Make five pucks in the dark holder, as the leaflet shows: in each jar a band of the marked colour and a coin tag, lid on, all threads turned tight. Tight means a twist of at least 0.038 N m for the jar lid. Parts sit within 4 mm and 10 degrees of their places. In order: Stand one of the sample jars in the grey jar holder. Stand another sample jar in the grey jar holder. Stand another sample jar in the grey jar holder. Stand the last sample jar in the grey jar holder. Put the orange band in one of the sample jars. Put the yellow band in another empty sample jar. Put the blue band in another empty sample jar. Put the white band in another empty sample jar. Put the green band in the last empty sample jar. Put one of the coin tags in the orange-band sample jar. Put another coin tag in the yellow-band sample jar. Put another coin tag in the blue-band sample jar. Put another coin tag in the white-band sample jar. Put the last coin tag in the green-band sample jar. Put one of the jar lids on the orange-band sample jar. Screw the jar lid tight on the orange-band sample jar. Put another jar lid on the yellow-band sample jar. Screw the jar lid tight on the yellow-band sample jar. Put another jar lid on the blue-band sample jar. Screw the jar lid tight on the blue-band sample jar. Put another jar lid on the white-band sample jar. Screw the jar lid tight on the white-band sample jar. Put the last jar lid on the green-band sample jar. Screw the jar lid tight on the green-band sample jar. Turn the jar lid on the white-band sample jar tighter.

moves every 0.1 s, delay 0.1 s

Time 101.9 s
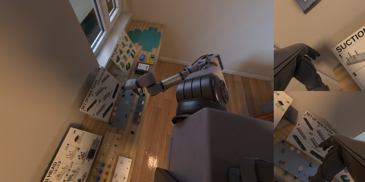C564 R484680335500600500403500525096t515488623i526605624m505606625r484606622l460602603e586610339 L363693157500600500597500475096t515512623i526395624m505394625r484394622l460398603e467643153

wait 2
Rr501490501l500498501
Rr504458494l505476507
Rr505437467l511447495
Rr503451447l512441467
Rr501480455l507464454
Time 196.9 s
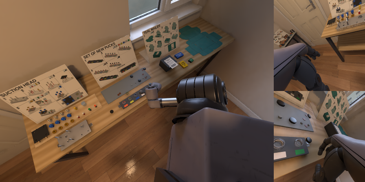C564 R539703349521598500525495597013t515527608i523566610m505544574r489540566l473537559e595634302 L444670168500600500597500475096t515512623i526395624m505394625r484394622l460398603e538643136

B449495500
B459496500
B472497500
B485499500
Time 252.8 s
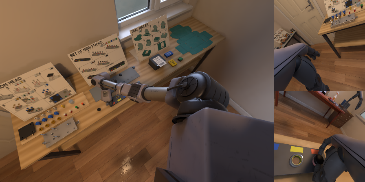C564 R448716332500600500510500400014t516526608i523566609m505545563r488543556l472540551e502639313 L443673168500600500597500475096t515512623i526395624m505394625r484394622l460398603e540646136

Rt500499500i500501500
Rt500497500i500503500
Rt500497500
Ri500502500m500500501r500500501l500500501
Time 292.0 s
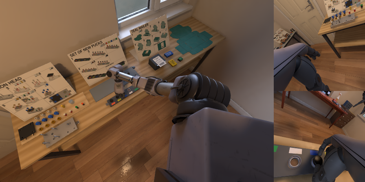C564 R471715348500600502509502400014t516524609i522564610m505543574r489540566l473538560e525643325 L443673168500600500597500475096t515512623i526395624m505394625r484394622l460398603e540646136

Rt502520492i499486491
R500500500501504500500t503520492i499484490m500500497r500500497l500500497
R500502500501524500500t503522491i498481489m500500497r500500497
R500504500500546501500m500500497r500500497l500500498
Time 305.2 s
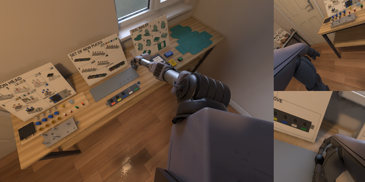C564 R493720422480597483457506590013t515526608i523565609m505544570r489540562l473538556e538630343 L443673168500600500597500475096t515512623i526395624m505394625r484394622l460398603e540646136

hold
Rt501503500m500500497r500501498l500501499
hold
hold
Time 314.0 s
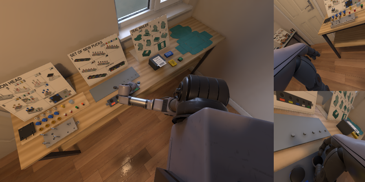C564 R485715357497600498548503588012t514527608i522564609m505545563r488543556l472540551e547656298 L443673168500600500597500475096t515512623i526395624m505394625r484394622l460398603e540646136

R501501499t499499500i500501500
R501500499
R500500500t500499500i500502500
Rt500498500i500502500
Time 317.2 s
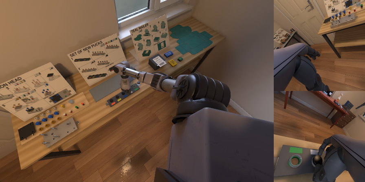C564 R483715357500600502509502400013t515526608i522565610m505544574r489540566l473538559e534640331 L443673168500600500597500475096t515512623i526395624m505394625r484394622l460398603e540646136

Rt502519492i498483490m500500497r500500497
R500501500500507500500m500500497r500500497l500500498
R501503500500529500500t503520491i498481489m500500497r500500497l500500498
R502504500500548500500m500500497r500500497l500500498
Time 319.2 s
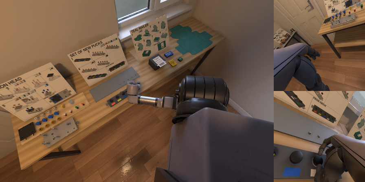C564 R485716357499600497490503599012t512527607i522564609m505545563r488543556l472540551e562653300 L443673168500600500597500475096t515512623i526395624m505394625r484394622l460398603e540646136

R502506495500557498500
R502506495500539498500
R501506496500516498500
hold
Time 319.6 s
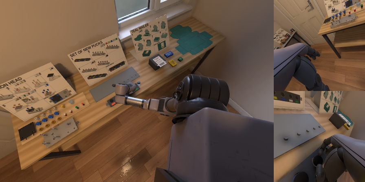C564 R485716357497600499560502580012t512527607i522564609m505545563r488543556l472540551e543656298 L443673168500600500597500475096t515512623i526395624m505394625r484394622l460398603e540646136

hold
R502504499
R501501500t504515495i499485493
R500500500t501505499i499495498
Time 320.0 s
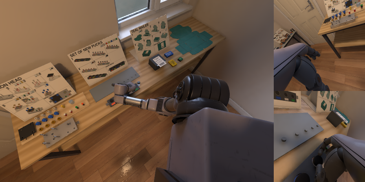C564 R485715357498600499562502578012t513527607i522564609m505545563r488543556l472540551e542656298 L443673168500600500597500475096t515512623i526395624m505394625r484394622l460398603e540646136

Rt500500499i500500499
Rt500499500i500501500
R500500500t500498500i500501500
Ri500501500
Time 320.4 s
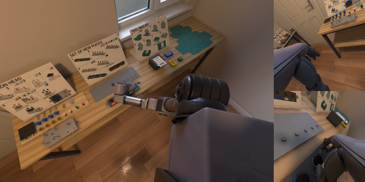C564 R485715357499600499563502578013t513527607i523565609m505545563r488543556l472540551e541656299 L443673168500600500597500475096t515512623i526395624m505394625r484394622l460398603e540646136

R500500501t500496500i501503500
Rt500497500
R499499500t501499500i500503500m500499505r500498504l500499504
R500496500t502500500i500502500m500499506r500497506l501498505
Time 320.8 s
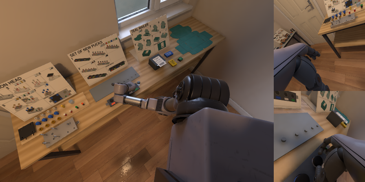C564 R485715357499600499563502578018t512523607i523567609m505545563r488543556l472540551e541656299 L443673168500600500597500475096t515512623i526395624m505394625r484394622l460398603e540646136

R501493501500498500500t502500501m500500506r500497507l501498506
R504493504500491500500t502500501m500500506r500499506l500499505
R508495508500482500500m500500505
R513496512500472500500m500500504l500500502
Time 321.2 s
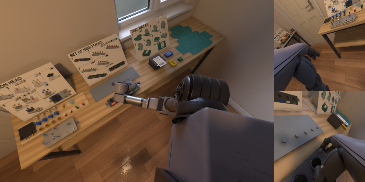C564 R485713358499600499558502582019t515523608i523569609m505544570r489540564l473537557e544655300 L443673168500600500597500475096t515512623i526395624m505394625r484394622l460398603e540646136

R516497516501465501500m500500502r500500501
R517499517501462501500
R516499517501461500500
R516499517501462501500
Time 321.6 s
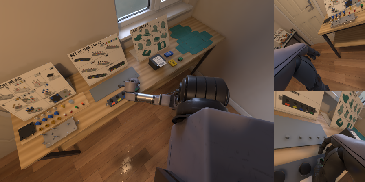C564 R492712364500600499511501599018t515523609i523569609m505544574r489540566l473537559e564651306 L443673168500600500597500475096t515512623i526395624m505394625r484394622l460398603e540646135

R516500517500462501500
R517501517500460500500
R516501517500461501500
R516504517500462501500
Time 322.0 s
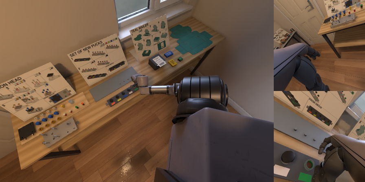C564 R499712372501600500454500589018t515523609i523569609m505544574r489540566l473537559e583637321 L443673168500600500597500475096t515512623i526395624m505394625r484394622l460398603e540646135

R517507516499463500500
R514510514499468500500
R510510512500477501500
R505507506500487501500
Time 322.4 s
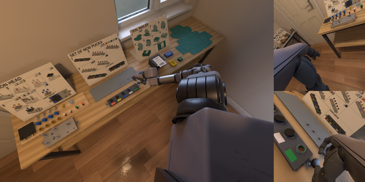C564 R506714378501600500414501552018t515523609i523569609m505544574r489540566l473537559e587623334 L443673168500600500597500475096t515512623i526395624m505394625r484394622l460398603e540646135

hold
hold
hold
R497504499
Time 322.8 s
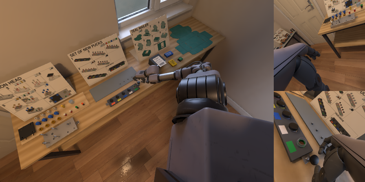C564 R507716380500600500409500541018t515523609i523569609m505544574r489540566l473537559e586622336 L443673168500600500597500475096t515512623i526395624m505394625r484394622l460398603e540646136

R494507498
R494509497
R498510499
R500508500
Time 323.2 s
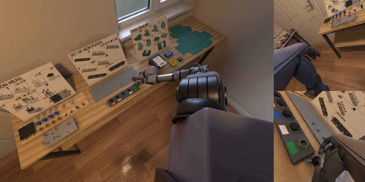C564 R505719379500600500409500542018t515523609i523569609m505544574r489540566l473537559e584626333 L443673168500600500597500475096t515512623i526395624m505394625r484394622l460398603e540646136

hold
R500502500
Rt500502500i500499500
Rt500505501i500496501
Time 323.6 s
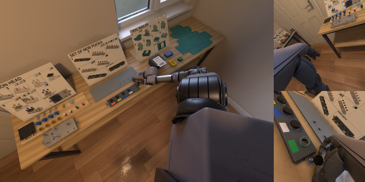C564 R505721379500600500409500542018t516523608i523569609m505544574r489540566l473537559e584627332 L443673168500600500597500475096t515512623i526395624m505394625r484394622l460398603e540646136

hold
Ri500496501
Rt500498500i500499500
Rt500501499i500497499m500500499r500500499l500500499
Rt501505498i500494497m500500497r500500497l500500497
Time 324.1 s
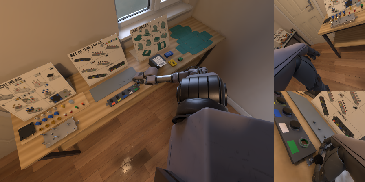C564 R505721379500600500409500542014t516526608i523566610m505544574r489540566l473537559e583627332 L443673168500600500597500475096t515512623i526395624m505394625r484394622l460398603e540646136

Rt501507498i500493497
Rm500500497r500500497l500500497
Rt501507499i500493498m500500497r500500497l500500498
Rm500500497l500500498
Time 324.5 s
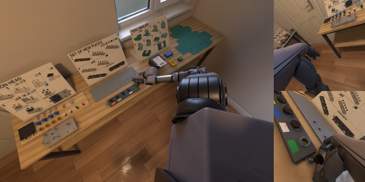C564 R505721379500600500409500542012t516527607i523564608m505544571r489540563l473537556e583627332 L443673168500600500597500475096t515512623i526395624m505394625r484394622l460398603e540646136

Rm500500497r500500497l500500498
R501502500
Rt501507498i500493497m500500497r500501497l500501498
hold
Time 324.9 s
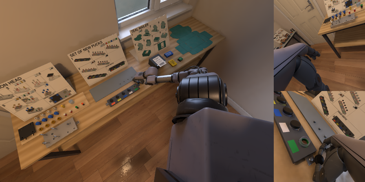C564 R505721379500600500409500542012t516527608i522564609m505544567r489540559l473538553e583627332 L443673168500600500597500475096t515512623i526395624m505394625r484394622l460398603e540646136

Rm500500497r500501498
Rm500501498r500501499l500501499
hold
R501498500m500501499r500502499l500501499
R499493499500499500500
R493485494501490501500
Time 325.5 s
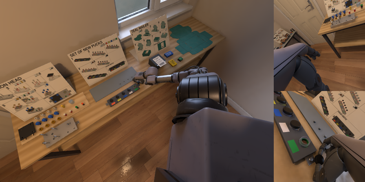C564 R505721379500600500409500542012t515527608i522564609m505545563r488542556l472539551e584627332 L443673168500600500597500475096t515512623i526395624m505394625r484394622l460398603e540646136

R487479488501480502500
R483481485500472503500
R482486484500469503500
R481488483500468504500
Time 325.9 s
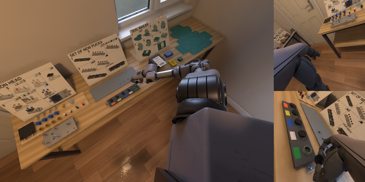C564 R500714375497600501401497516012t515527608i522564608m505545563r488543556l472540551e584619340 L443673168500600500597500475096t515512623i526395624m505394625r484394622l460398603e540646136

R483490483501466504500
R483491484502463504500
R485494485502460505500
R488497487503457505500
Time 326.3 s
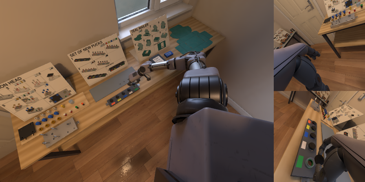C564 R493709368491600501406492466012t515527608i522564608m505545563r488543556l472540551e576615347 L443673168500600500597500475096t515512623i526395624m505394625r484394622l460398603e540646136

R494499491504456505500
R499500496505456505500
R504500500506455505500
R508500502508456505500
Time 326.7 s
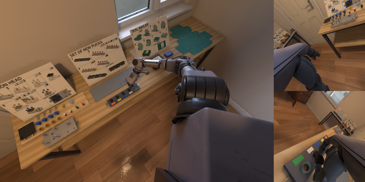C564 R489708364483598499448490415012t515527608i522564608m505545563r488543556l472540551e564624345 L443673168500600500597500475096t515512623i526395624m505394625r484394622l460398603e540646136

R509500503507462504500
R509501504506470503500
R506501503504481501500
hold
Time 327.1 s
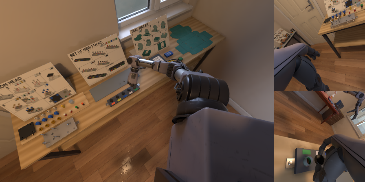C564 R492708365476597498502499400012t515527608i522564608m505545563r488543556l472540551e556629343 L443673168500600500597500475096t515512623i526395624m505394625r484394622l460398603e540646136

hold
hold
R506507499
R510514499
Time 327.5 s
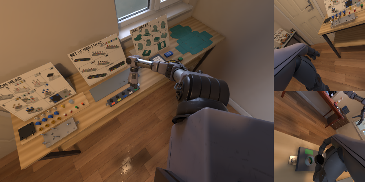C564 R493709365476597498509500400012t515527608i522564608m505545563r488543556l472540551e554629343 L443673168500600500597500475096t515512623i526395624m505394625r484394622l460398603e540646136

R507514499
R500508499
R497505499
R497504500501500499500
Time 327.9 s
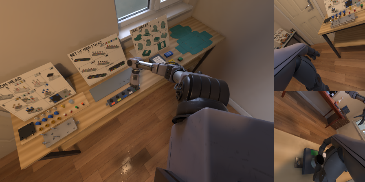C564 R496714365476597498509500400012t515527608i522564608m505545563r488543556l472540551e554631341 L443673168500600500597500475096t515512623i526395624m505394625r484394622l460398603e540646136

R497503500501500494500
R497502500501500488500
R498502500502500484500
R499502499502500485500
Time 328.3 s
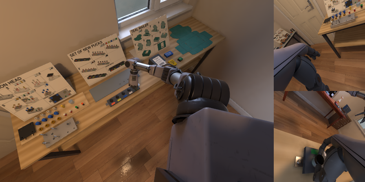C564 R495715365485599499509500400012t515527608i522564608m505545563r488543556l472540551e548634339 L443673168500600500597500475096t515512623i526395624m505394625r484394622l460398603e540646136

R500502498501500490500
hold
hold
R500501499
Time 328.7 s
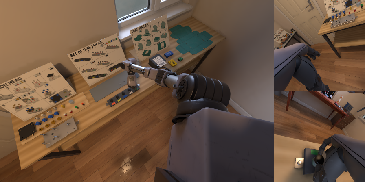C564 R495716365500600500509501400012t515527607i522564608m505545563r488543556l472540551e541637336 L443673168500600500597500475096t515512623i526395624m505394625r484394622l460398603e540646136

Rt501506499i499495499l500501500
Rt501502500i500498500l500501500
Rt500499500i500500499l500499500
Ri500500499l500499500
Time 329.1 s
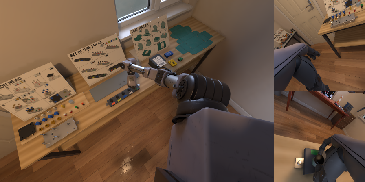C564 R495716365500600501509501400013t515527608i522565609m505545563r488543556l472540551e541637336 L443673168500600500597500475096t515512623i526395624m505394625r484394622l460398603e540646136

Rt500499500i500501500
Rt500499500i500501500
Rt500497500i500503500
Rt500496500
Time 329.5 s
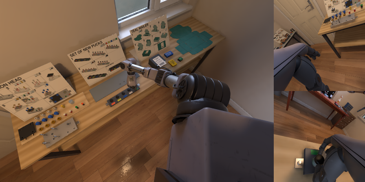C564 R495716365500600501509501400015t515525607i523566609m505545563r488543556l472539551e541637336 L443673168500600500597500475096t515512623i526395624m505394625r484394622l460398603e540646136

hold
R499497501501500500500t500500501i500501500m500499504r500498503l500499503
R499495501502500500500i500499501m500498511r501497511l501498508
R499496500t501505501i500496501
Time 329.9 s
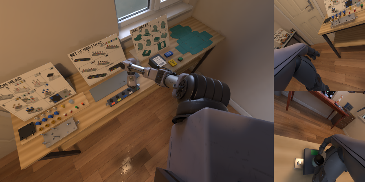C564 R495715365500600501509501400020t515522608i523569609m505545564r488543556l473539552e541637336 L443673168500600500597500475096t515512623i526395624m505394625r484394622l460398603e540646136

Rt501505500r500499506
Ri499495500
Rt500498500i500497500
Rt500505498i499493497m500500499r500500499
